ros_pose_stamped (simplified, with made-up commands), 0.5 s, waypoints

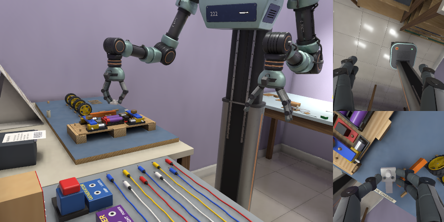R 449 -350 110, 0 0 -100, 47 -88 0, 28, tips 0 -22 145, 12 23 146, -12 23 147. L 257 253 147, 0 0 -100, 0 -100 0, 126, tips 0 75 145, 12 -74 147, -12 -74 147. Base. Camera 1150 560 379, -73 -63 -27, -66 75 4
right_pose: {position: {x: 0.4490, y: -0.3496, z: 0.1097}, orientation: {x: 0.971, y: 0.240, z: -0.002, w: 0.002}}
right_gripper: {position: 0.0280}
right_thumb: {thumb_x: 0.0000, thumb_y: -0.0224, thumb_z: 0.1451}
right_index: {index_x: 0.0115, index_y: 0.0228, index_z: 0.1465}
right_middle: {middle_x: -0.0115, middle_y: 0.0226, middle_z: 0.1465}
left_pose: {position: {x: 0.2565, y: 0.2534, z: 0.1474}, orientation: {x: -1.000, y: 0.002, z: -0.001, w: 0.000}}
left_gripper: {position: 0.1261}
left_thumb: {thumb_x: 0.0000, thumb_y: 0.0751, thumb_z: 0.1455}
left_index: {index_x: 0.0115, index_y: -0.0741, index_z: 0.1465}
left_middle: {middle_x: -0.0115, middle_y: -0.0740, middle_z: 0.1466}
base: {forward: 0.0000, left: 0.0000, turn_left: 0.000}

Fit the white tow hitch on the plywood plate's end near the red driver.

right_pose: {position: {x: 0.4493, y: -0.3484, z: 0.1101}, orientation: {x: 0.971, y: 0.240, z: -0.001, w: 0.001}}
right_gripper: {position: 0.0136}
right_thumb: {thumb_x: 0.0000, thumb_y: -0.0184, thumb_z: 0.1439}
right_index: {index_x: 0.0115, index_y: 0.0195, index_z: 0.1453}
right_middle: {middle_x: -0.0115, middle_y: 0.0184, middle_z: 0.1455}
left_pose: {position: {x: 0.2569, y: 0.2547, z: 0.1470}, orientation: {x: -1.000, y: 0.002, z: -0.001, w: 0.000}}
base: {forward: -0.0053, left: 0.0166, turn_left: 0.110}
